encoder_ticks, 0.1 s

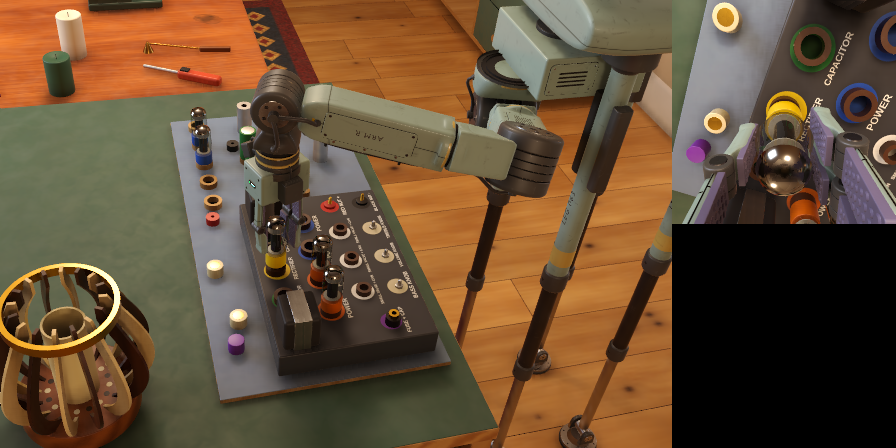R joints -73 112 80 89 68 100 49, 698 220 134, 0 0 -100, -93 -37 0, 38. Torso joints 550. Base. Camera 881 1125 952, -22 -73 -65, -97 24 6
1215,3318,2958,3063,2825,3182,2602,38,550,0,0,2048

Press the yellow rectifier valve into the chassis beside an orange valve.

1215,3313,2963,3068,2829,3176,2600,1,550,0,0,2048
